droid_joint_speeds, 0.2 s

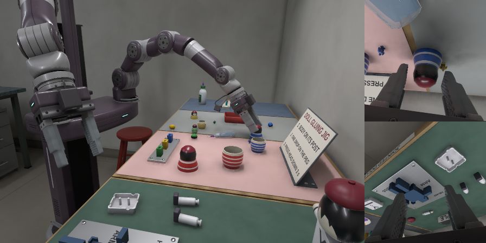R joints 33 12 24 85 18 33 -34, 503 -435 129, 47 -11 -88, 21 98 -1, 57. L joints -2 37 27 58 -3 21 4, 696 172 42, 60 0 -80, 0 100 0, 52. Torso joints 550. Base. Camera 867 -701 324, -46 84 -30, 87 49 1

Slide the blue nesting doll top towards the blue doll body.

[0.00, 0.00, 0.00, 0.00, 0.00, 0.00, 0.00, 0.39, 0.00, 0.04, -0.01, -0.03, 0.00, 0.00, 0.00, 0.44, 0.000, 0.000, 0.000, 0.00]
